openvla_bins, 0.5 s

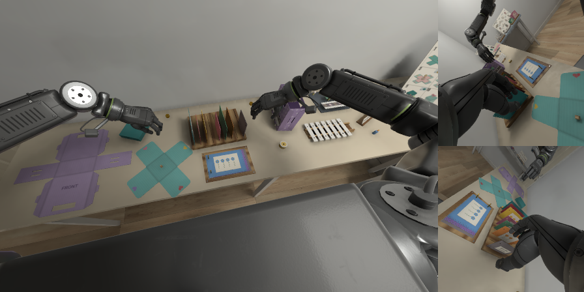R 172 -114 563, -3 39 92, -100 -1 -3, 60, tips 13 3 105, 17 75 106, 4 75 105, -11 76 102, -23 77 91. L -227 -50 510, 11 38 92, -99 9 8, 12, tips 13 -27 105, 20 -52 106, 5 -52 106, -8 -34 55, -18 -33 50. Base. Head -12 60. Camera 1422, 0 -50 -87

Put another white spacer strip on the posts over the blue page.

130 122 126 140 117 104 188 128 128 128 128 128 128 128 128 128 128 128 128 128 128 128 128 128 128 128 128 128 39 128 128 128 128 128 128 128 128 128 128 128 128 128 128 128 128 128 128 128 128
